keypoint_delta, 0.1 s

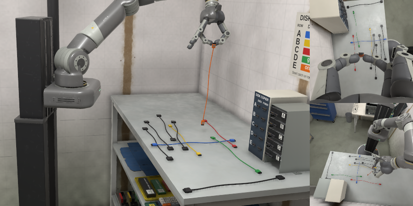R 273 183 1761, 5 90 -44, -99 -1 -12, 7, tips 0 -17 158, 30 105 172, 0 14 161, -30 103 174. Base. Camera 613, 1 26 97, 100 -5 0

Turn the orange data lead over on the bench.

R506475506499496494513496494t500505497i500504498m500493496r500505497 B500500500
